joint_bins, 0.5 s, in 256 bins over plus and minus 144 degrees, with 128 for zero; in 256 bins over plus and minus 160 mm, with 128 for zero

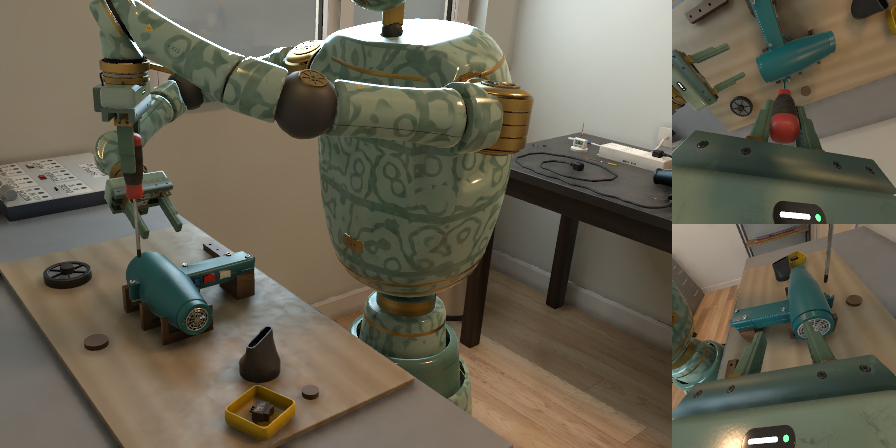R joints 77 61 -87 99 -50 57 -104, 473 -155 119, -2 91 -42, 100 2 1, 52. L joints 104 -11 -64 49 132 -144 -100, 553 -59 277, 1 0 -100, 57 82 1, 29. Torso joints 277. Base. Camera 913 911 586, -57 -73 -37, -80 60 4

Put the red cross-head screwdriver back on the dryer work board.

124 134 134 136 137 126 125 121 132 132 118 151 136 140 162 3 128 128 128 128
